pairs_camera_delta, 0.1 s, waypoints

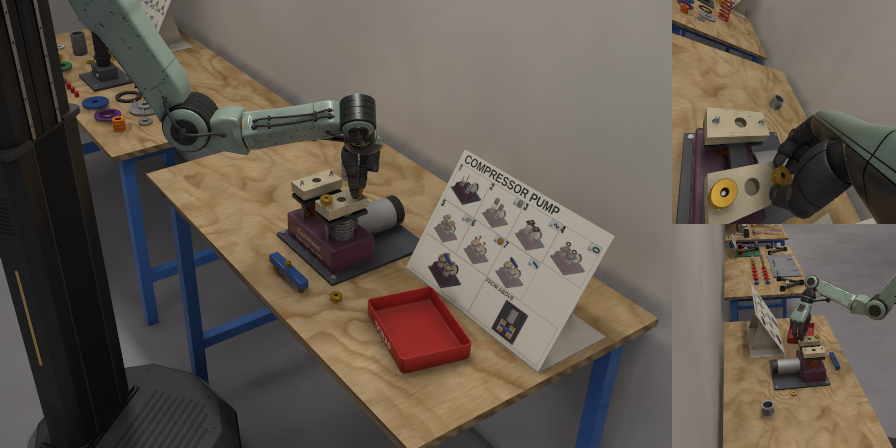R 44 -85 1835, 0 85 53, 17 -53 83, 24, tips 18 34 148, 31 76 149, 8 78 150, -14 51 67. Base. Camera 1103, -1 -84 -54

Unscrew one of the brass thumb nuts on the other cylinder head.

position x=+0 y=-1 z=+0 rotation rx=+0.1 ry=+11.1 rz=+6.5 grip=+7 thumb thumb_x=+2 thumb_y=-6 thumb_z=+0 index index_x=+0 index_y=+6 index_z=+0 middle middle_x=+0 middle_y=+5 middle_z=-1 ring ring_x=+0 ring_y=-1 ring_z=+3 | base forward=+0 left=+0 turn_left=+0.0
